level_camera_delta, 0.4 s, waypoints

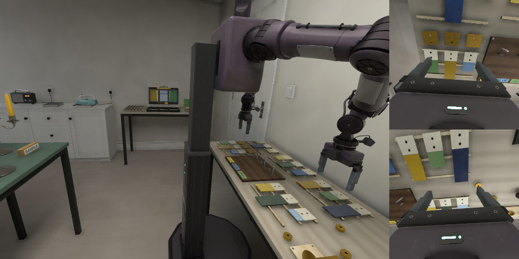R 538 336 581, 0 100 0, 15 0 -99, 110. L 357 336 1175, 0 100 0, 15 0 -99, 110. Base. Camera 478, 1 28 96, 100 -4 0

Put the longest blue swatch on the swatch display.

R537519497500500500500 L475545504500500500460 B500500500
